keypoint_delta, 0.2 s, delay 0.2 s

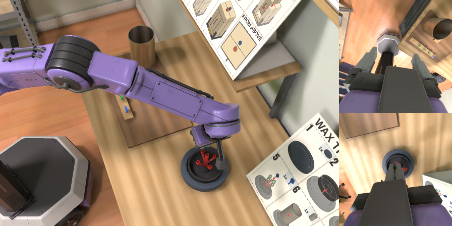R 99 877 481, -10 96 25, 93 0 36, 7. L -284 701 980, 0 100 0, 71 0 -71, 94. Base. Camera 1010, 0 84 55, 100 0 0

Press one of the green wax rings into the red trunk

R501512501507501502495501497 L500500500 B500500500
